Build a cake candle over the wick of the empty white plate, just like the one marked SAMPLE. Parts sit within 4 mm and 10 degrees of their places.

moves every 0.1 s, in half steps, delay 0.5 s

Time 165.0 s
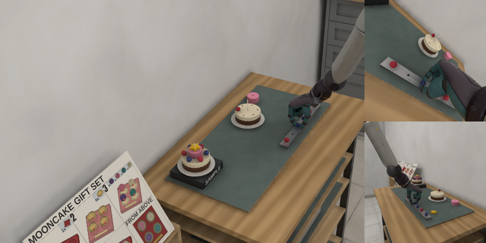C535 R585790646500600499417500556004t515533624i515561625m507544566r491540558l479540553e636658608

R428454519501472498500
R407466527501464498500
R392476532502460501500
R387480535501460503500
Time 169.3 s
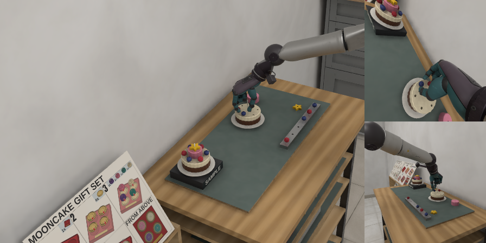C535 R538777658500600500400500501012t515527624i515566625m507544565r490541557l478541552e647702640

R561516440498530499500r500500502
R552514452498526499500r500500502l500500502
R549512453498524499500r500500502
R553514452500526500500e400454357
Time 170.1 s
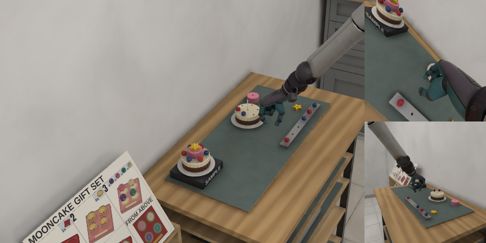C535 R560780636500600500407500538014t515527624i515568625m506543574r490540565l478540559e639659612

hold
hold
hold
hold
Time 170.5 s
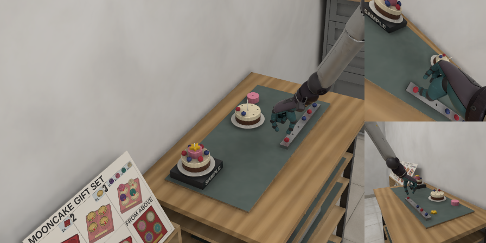C535 R569783627500600500415500552014t515527624i515568625m506543574r490540566l479539560e624653588

R504506500499502497500
R504516501
R504526501
R504528501
R503522499
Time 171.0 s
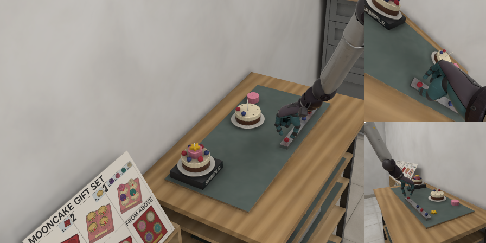C535 R571785625499600500417499556014t515527624i515568625m506543574r490540566l479539560e619654582

R503512499t500504500i499496500
hold
R502502501i500496500
Rt500503500i500495500
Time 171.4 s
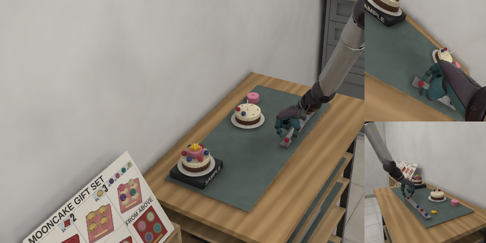C535 R572788625501600500417501556014t515527624i515568625m506543574r490540566l479539560e617655583

Rt500503500
Rt500501500i500498500
Rt501506499i501493498m500500498r500500498l500500498
Rt501508498i502491497m500500497r500500497
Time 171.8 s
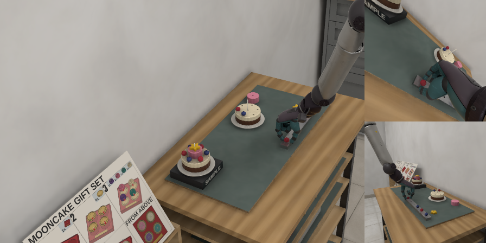C535 R572790625501600500417501556009t515530624i515565625m506543574r490540566l479539560e614658583

Rm500500497l501500497
Ri501491498m500500497r500500497
Rm500500497r500500497l501501497
R504498500m500500497
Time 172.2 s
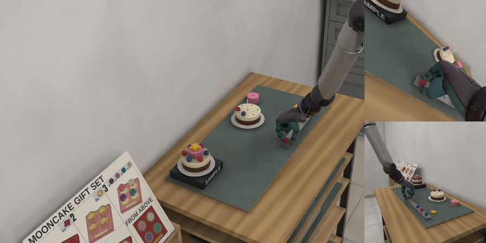C535 R571790625500600500417500556006t515531624i515563626m506543574r490540566l479539560e614658583

R504494500m500500497r500500497l500500498
R504488500t500507498m500500497l500500498
R504482500m500500497r499500497l500500498
R503472499t500505499i501495498r499501498l500501498
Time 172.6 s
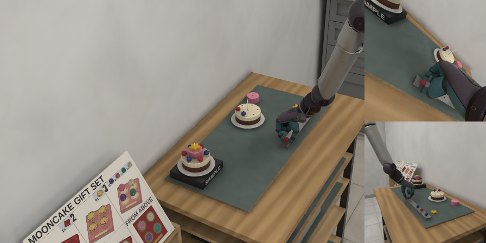C535 R571790625500600500417500556005t515533624i516562625m506543570r491540563l480539557e614658583

R499464502500502500500t500503499i500497499m500501499l500501499
R491460512500512500500m500501501r500502501l500501500
R483460526500524500500t501504499m500500502r500501502l500500501
R474468537500536500500l500500502
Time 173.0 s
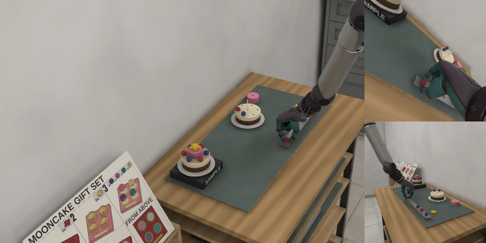C535 R572789625501600500417501556005t515532624i515561626m506544566r491540559l479540554e615657583

R470478542500542500500
R467486545500544500500
R467488545500546500500
R468488548502546501500
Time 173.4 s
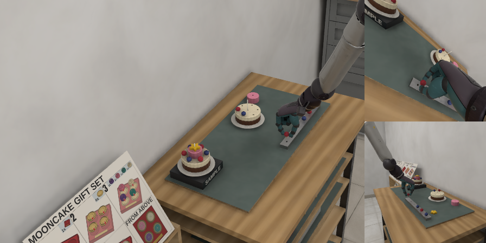C535 R570783627501600500421501561006t515532624i515561625m506544566r490542559l478541553e619653581

R469488546502546501500
R469490546502546501500
R467490545502546501500
R467490545500546500500
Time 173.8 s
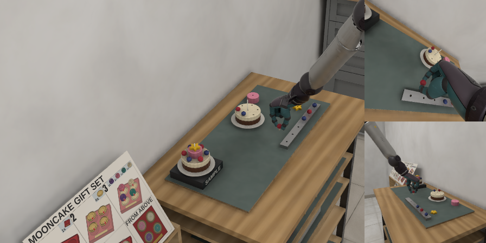C535 R565780634501600499437501577005t515532624i515562625m506544567r490542560l478541555e615654576

R467488545501544498500
R466488547500544500500
R468488548502544501500
R469492546502546501500
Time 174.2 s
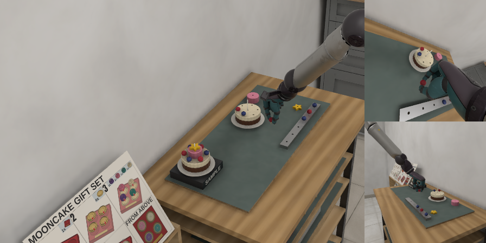C535 R559778642500600499461501592005t515532624i515562625m506544567r490542560l478541555e607660569

R470494542503544499500
R475502535500536500500
R483510526500526500500
R492510514
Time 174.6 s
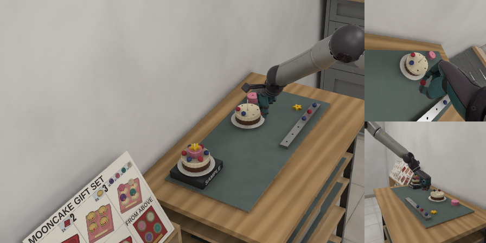C535 R553777650500600499487501599005t515532624i515562625m506544567r490542560l478541555e599669565

hold
hold
R504498501
hold
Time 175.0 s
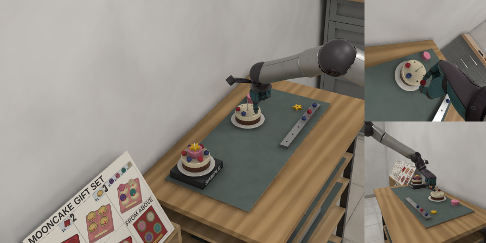C535 R548776657500600499512501599005t515532624i515562625m506544567r490542560l478541555e592679566

hold
hold
hold
hold
hold
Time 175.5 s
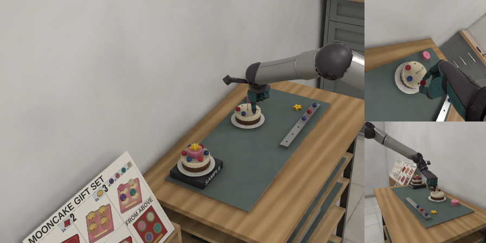C535 R547777658500600500516500599005t515532624i515562625m506544567r490542560l478541555e591683567

hold
R500502500502502501500
R498504499
R499508497
R503510499
R504512500
R504512501
R502512501
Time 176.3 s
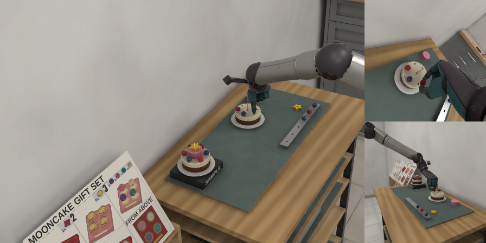C535 R547778659500600500516500599005t515532624i515562625m506544567r490542560l478541555e591683568

R502510501
hold
hold
hold
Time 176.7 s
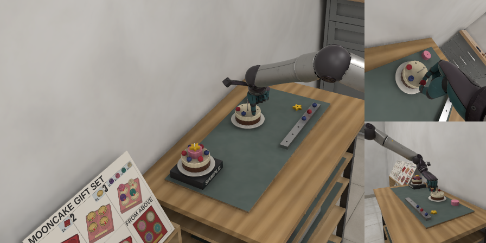C535 R546780658500600500517500599005t515532624i515562625m506544567r490542560l478541555e590685567

Rt500503499i501497499m500500501
R503496499t500501500i500499500
R503494499t500499500i500501500m500500499
R503490499t500497500i499503500m500500499
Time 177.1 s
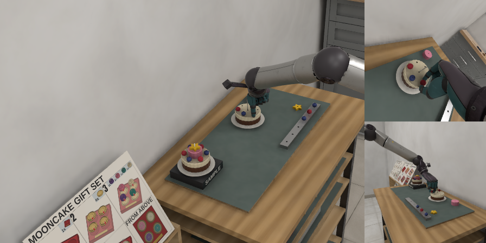C535 R546782658500600500517500599005t515532624i515562625m506544567r490542560l478541555e589686568

R502484501t500495500i499504500
R506480500500498500500
R520476499500490500500i500503500m500500502r500500502l500500502
R539476499499480502500m500501504r500498503
R557484497499468502500m500500504r500498503
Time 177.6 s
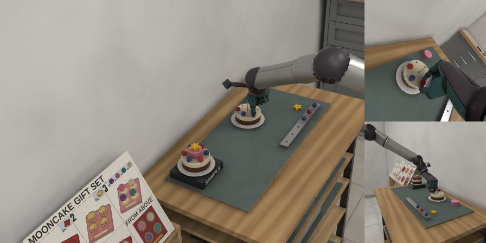C535 R546781658500600500517500599007t515531624i515563626m507544567r490542560l478541555e589686567

R570496498500462500500m500501504r500499503l500500502
R576506498500458500500m500500502
R577508496500456500500m500500502r500500502
R579510495500456500500m499500502r500500502
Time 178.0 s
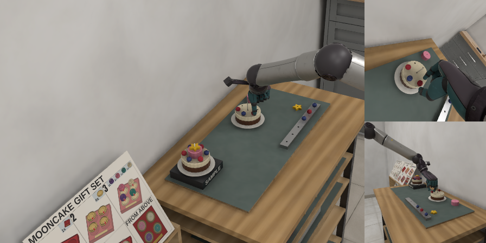C535 R548778658500600500513500599013t515527624i515567626m507543567r490542561l478541556e591683567

R579510495500456500500l501499501
R578510494500456500500m500500502
R577508496497456501500
R577508496497456501500l500499501
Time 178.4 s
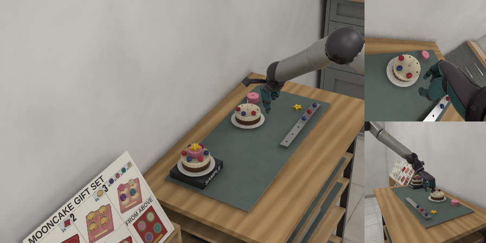C535 R559778658500600500491500600014t515526624i515568626m507544571r490540564l478541558e597672569

R579508497499458502500
R577510496500458500500
R571514496500460500500
R557518497499466502500
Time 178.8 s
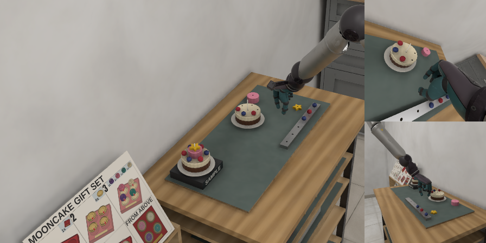C535 R574780657500600500461500592014t515526624i515568626m506544574r490540566l479540559e612660583

R542520497499476502500
R525514497499486502500
hold
R505502498
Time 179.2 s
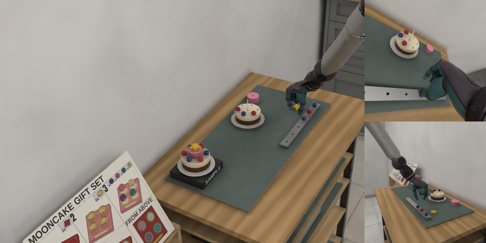C535 R586782657501600500442500581014t515526624i515568626m507544574r490540566l478539560e625655594

hold
hold
R502508501498502499500e487506501
R502518501e477512504
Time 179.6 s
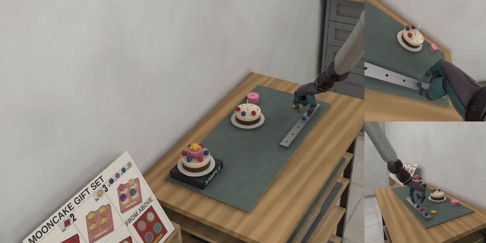C535 R592784657500600500431500572014t515526624i515568626m507544574r490540566l478539560e637655605

R502528501e471518508
R503528499e475520509
R503520499e482516508
R503510499t500505500i500494500e490510504
R500504500e495506502
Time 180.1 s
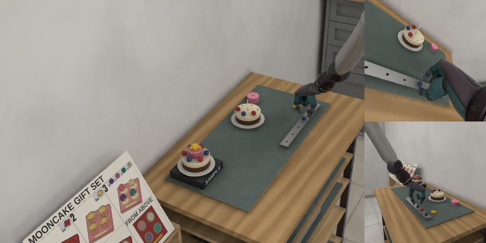C535 R593785656500600500431500572014t515526624i515568626m507544574r490540566l478539560e638655606

R500504500i500494500e497504501
Ri500498499e497504501
Rt500504499i501494498m500500499r500500499l501500499
R503502497t501508498i502489497m500500497r500500497l501500497
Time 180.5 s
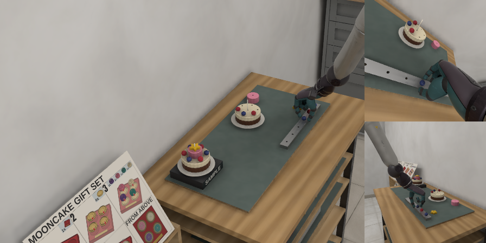C535 R593790656500600499431501573014t515526624i515568626m507544574r490540566l478539560e634658607

hold
Rm500500497r500500497l501500497
Rm500500497r500500497l501501497
Rt500507498m500500497r500500497
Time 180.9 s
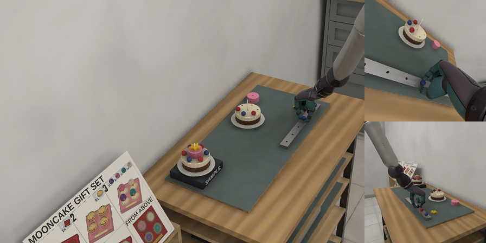C535 R593790657500600499431501573007t515531624i515563626m507544574r490540566l478539560e633659607

Rm500500497r500500497l500500498
R503498497m500500497r500500497l500500498
R503496497
R503490497m500500497r500501498l500501498
